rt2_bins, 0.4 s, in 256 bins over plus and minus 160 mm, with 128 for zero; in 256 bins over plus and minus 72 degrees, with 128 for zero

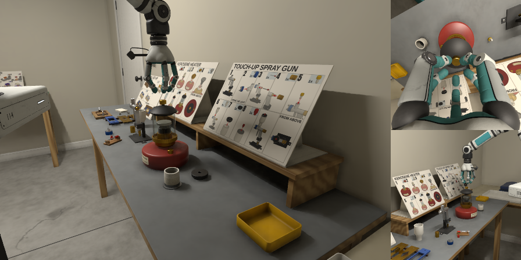R 532 231 291, 0 0 -100, 84 54 0, 36, tips 0 -27 146, 24 -8 146, 15 21 146, -15 21 146, -24 -8 146. Camera 454 -646 402, 22 93 -30, 97 -23 -1

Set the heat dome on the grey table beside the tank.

0 128 128 123 128 128 128 195 128 128 128 128 128 128 128 128 128 128 128 128 128 128 128
